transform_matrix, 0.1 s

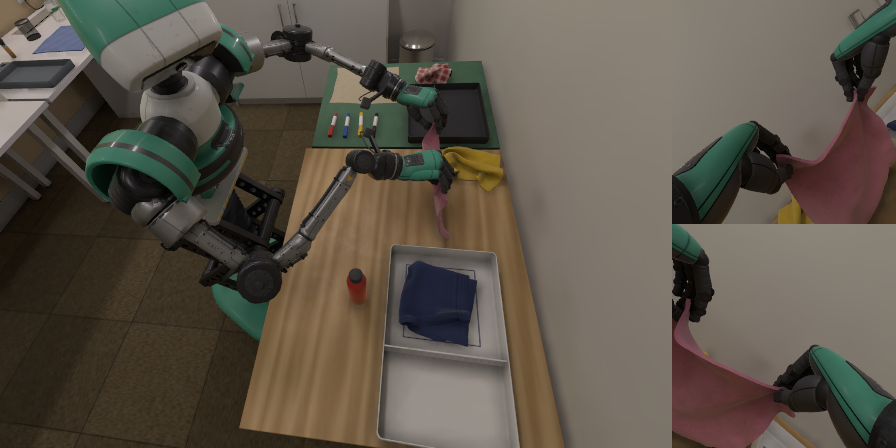R 637 -16 247, 53 11 -84, 83 17 54, 0, tips 14 39 126, 22 51 126, 3 51 126, -13 47 122, -27 49 110. L 626 169 246, 52 -22 -83, -77 31 -56, 0, tips 15 -42 123, 22 -56 125, 4 -55 124, -13 -51 122, -27 -53 109. Base. Camera 532 -582 876, -17 55 -82, 98 15 -10
right matrix: -0.201 0.827 0.525 0.637 0.980 0.170 0.107 -0.016 -0.001 0.536 -0.844 0.247; gripper: 0.000; thumb: 0.014 0.039 0.126; index: 0.022 0.051 0.126; middle: 0.003 0.051 0.126; ring: -0.013 0.047 0.122; little: -0.027 0.049 0.110
left matrix: -0.377 -0.766 0.521 0.626 -0.926 0.308 -0.217 0.169 0.006 -0.564 -0.826 0.246; gripper: 0.000; thumb: 0.015 -0.042 0.123; index: 0.022 -0.056 0.125; middle: 0.004 -0.055 0.124; ring: -0.013 -0.051 0.122; little: -0.027 -0.053 0.109
base: 0.000 0.000 0.000

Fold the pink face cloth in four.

right matrix: -0.210 0.838 0.503 0.624 0.978 0.183 0.104 -0.014 -0.005 0.514 -0.858 0.263; thumb: 0.016 0.058 0.119; index: 0.020 0.041 0.122; middle: 0.004 0.046 0.123; little: -0.027 0.049 0.109
left matrix: -0.360 -0.786 0.502 0.613 -0.933 0.302 -0.197 0.176 0.003 -0.539 -0.842 0.261; thumb: 0.017 -0.050 0.119; index: 0.021 -0.050 0.123; middle: 0.004 -0.052 0.123
